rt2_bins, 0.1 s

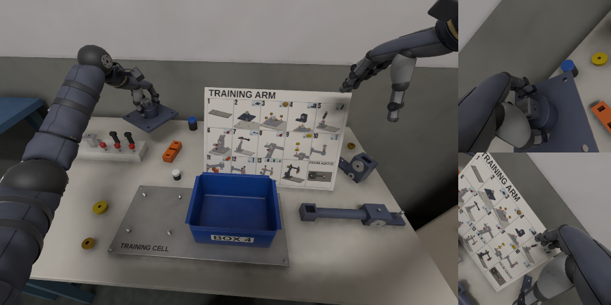R 492 -260 331, 0 0 -100, 94 34 0, 96, tips 15 -12 123, 21 106 124, 4 106 125, -13 107 122, -28 104 102. L 721 311 156, 0 1 -100, -95 30 0, 50, tips 15 -14 124, 24 -79 125, 6 -79 125, -10 -42 56, -22 -41 51. Base. Head 2 44. Camera 134 4 524, 71 3 -70, 4 -100 0

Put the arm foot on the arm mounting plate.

0 128 128 128 128 128 128 0 128 128 128 128 128 128 128 128 128 128 128 128 128 128 128 108 120 131 128 128 109 163 128 128 128 128 128 128 128 128 128 128 128 128 128 128 128 128 128 128 128 128
